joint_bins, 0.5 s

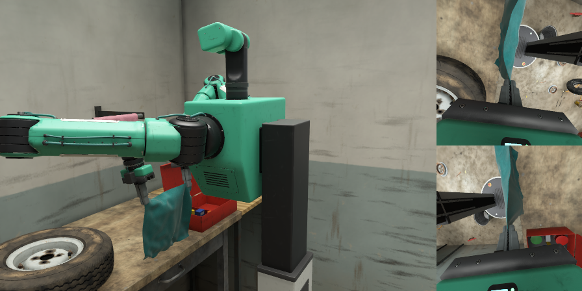R joints 114 28 -122 135 -76 54 5, 329 -77 265, -20 10 -98, 98 0 -20, 2. L joints 99 50 -107 139 -83 74 -3, 332 162 267, -19 -10 -98, -98 -1 19, 2. Torso joints 829. Base. Camera -492 971 656, 53 -83 -17, -84 -54 -2

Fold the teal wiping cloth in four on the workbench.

99 128 112 112 129 119 105 0 103 119 112 108 124 115 114 5 128 128 128 128
